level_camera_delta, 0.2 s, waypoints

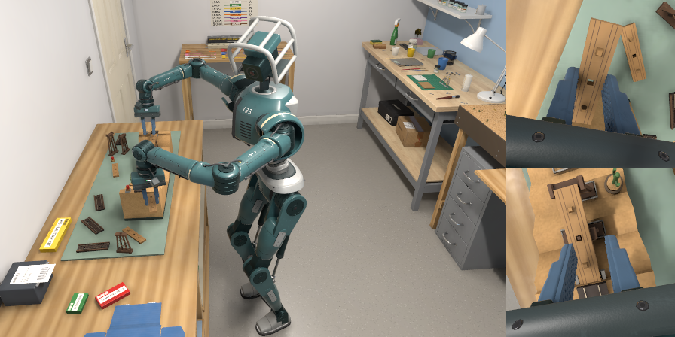R -479 868 1668, 2 96 -28, -100 1 -6, 30. L -364 884 1165, -1 100 1, -95 -1 -30, 25. Base. Camera 1047, 0 54 84, 100 0 0

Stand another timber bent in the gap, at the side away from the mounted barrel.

R460501526508509500500 L483476535500499502495 B500500500
